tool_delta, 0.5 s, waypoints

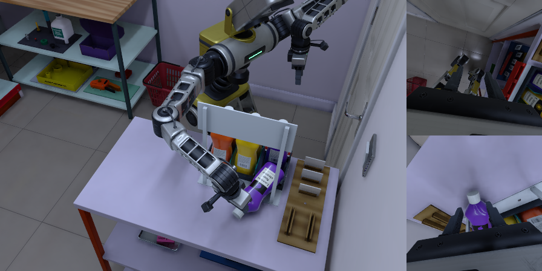R 108 1030 703, 25 94 23, -74 3 67, 53. L 376 930 1227, 13 99 -4, -30 0 -95, 50. Base. Camera 1103, 0 72 70, 100 0 0

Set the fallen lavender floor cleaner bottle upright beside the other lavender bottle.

R510500559500500499500 L500500500 B500500500
